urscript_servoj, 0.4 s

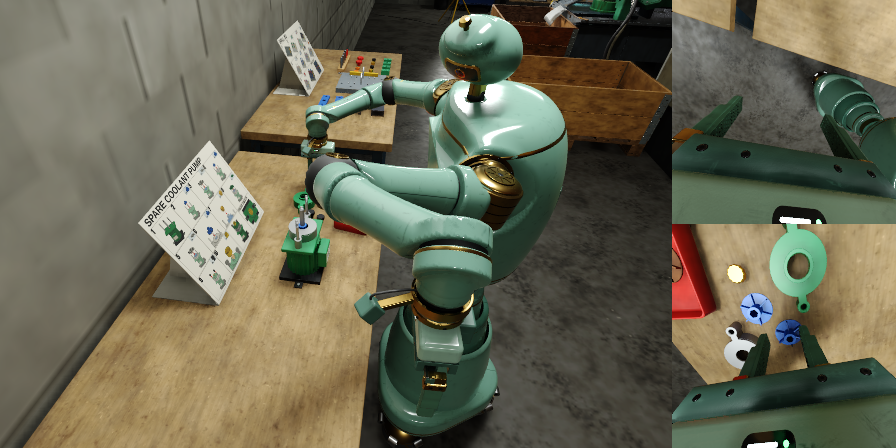R joints 73 59 -79 98 -134 98 102, 477 -337 86, 0 1 -100, 100 -5 0, 42. L joints 111 14 68 109 24 129 5, 205 580 360, 0 0 -100, 0 -100 0, 110. Torso joints 317. Base. Camera 299 899 853, 7 -78 -63, -99 -10 2
servoj([1.2712, 1.0303, -1.3749, 1.7145, -2.3320, 1.7071, 1.7845]) # right
rq_move(159) # right
servoj([1.9389, 0.2467, 1.1847, 1.9077, 0.4269, 2.2591, 0.0917]) # left
rq_move(0) # left
set_torso([0.317])
set_base([0.000, 0.000, 0.0000])

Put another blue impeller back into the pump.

servoj([1.2184, 1.0655, -1.3666, 1.6412, -2.3068, 1.6241, 1.7195]) # right
